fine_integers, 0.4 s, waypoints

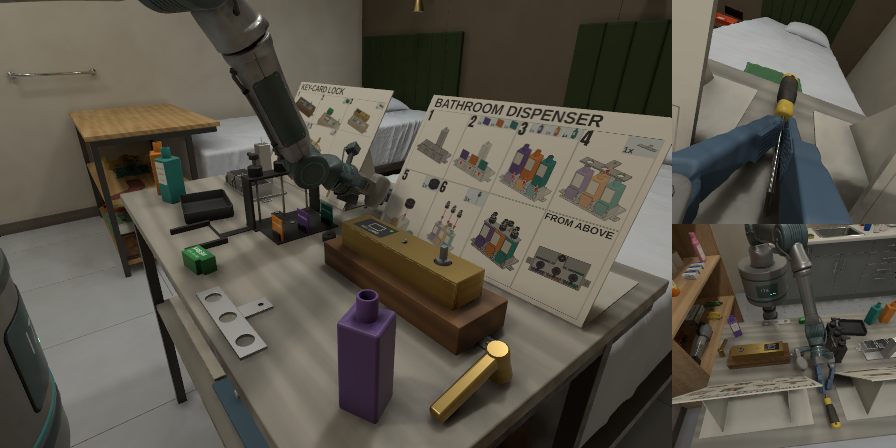R 861 139 40, 88 -9 -46, -8 -100 4, 4. Camera 195 -447 357, 60 69 -40, 75 -66 -2
86150,13905,3979,26156,-689,15914,418

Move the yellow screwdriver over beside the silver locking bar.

84142,13719,7715,26138,-699,15963,5
